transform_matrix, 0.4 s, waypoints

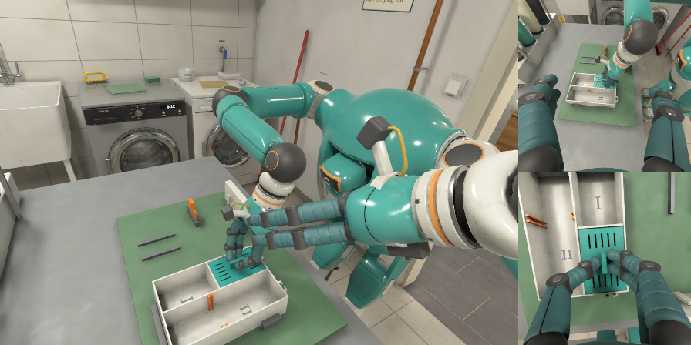R 495 76 85, 34 -7 -94, -3 -100 6, 8, tips 0 -14 146, 12 11 147, -12 11 146. L 482 241 323, 8 -80 -59, -100 -6 -4, 126, tips 0 75 145, 12 -74 147, -12 -74 147. Base. Camera 686 441 537, -46 -73 -50, -87 49 7
right matrix: 0.939 -0.032 0.342 0.495 -0.010 -0.998 -0.067 0.076 0.344 0.059 -0.937 0.085; gripper: 0.008; thumb: 0.000 -0.014 0.146; index: 0.012 0.011 0.147; middle: -0.012 0.011 0.146
left matrix: 0.002 -0.997 0.078 0.482 -0.591 -0.064 -0.804 0.241 0.807 -0.044 -0.589 0.323; gripper: 0.126; thumb: 0.000 0.075 0.145; index: 0.012 -0.074 0.147; middle: -0.012 -0.074 0.147
base: 0.000 0.000 0.000

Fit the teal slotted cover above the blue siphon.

right matrix: 0.934 0.056 0.354 0.495 0.074 -0.997 -0.037 0.063 0.351 0.061 -0.934 0.106; gripper: 0.037; thumb: 0.000 -0.027 0.146; index: 0.012 0.026 0.147; middle: -0.012 0.027 0.146
left matrix: 0.002 -0.997 0.078 0.482 -0.591 -0.064 -0.804 0.241 0.807 -0.045 -0.589 0.324
